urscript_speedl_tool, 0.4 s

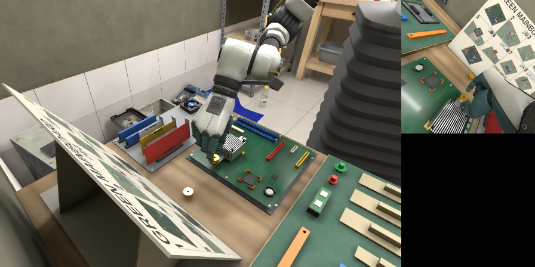R 41 396 424, 0 100 1, -50 1 -86, 16, tips 15 25 124, 15 69 126, 6 43 74, -10 40 66, -21 39 59. Base. Camera 441, 1 62 78, 100 -1 0

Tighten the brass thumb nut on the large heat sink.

speedl(in_tool([0.000, -0.001, -0.001, 0.00, -0.01, -1.56]), a=5)
rq_move(212)
set_thumb([0.000, 0.000, 0.000])
set_index([0.000, 0.000, 0.000])
set_middle([0.000, 0.000, 0.000])
set_ring([0.000, 0.000, 0.000])
set_little([0.000, 0.000, 0.000])
set_base([0.000, 0.000, 0.000])
